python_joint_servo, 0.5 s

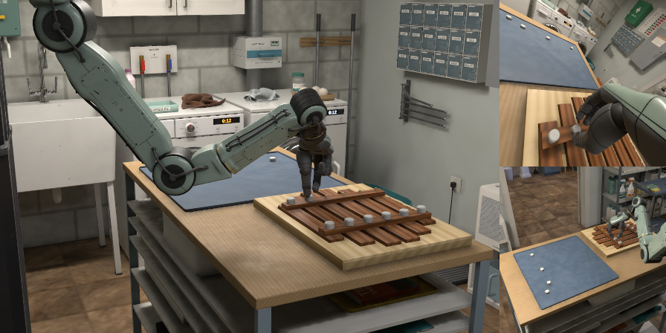R joints 18 29 93 37 -106 -57, 650 -60 83, 0 0 -100, 58 81 0, 25, tips 20 34 149, 31 78 150, 8 78 150, -13 49 77. Torso joints 661. Base. Camera 27 -1492 568, 30 92 -27, 95 -31 0
arm.servo_j([0.322, 0.514, 1.627, 0.644, -1.855, -0.997])
arm.gripper.move(0.025)
arm.move_thumb(0.020, 0.034, 0.149)
arm.move_index(0.031, 0.078, 0.150)
arm.move_middle(0.008, 0.078, 0.150)
arm.move_ring(-0.013, 0.049, 0.077)
torso.move(0.661)
base.move(0.000, 0.000, 0.000)

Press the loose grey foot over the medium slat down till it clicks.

arm.servo_j([0.280, 0.530, 1.563, 0.622, -1.798, -0.996])
arm.move_thumb(0.020, 0.035, 0.149)
arm.move_ring(-0.013, 0.049, 0.079)
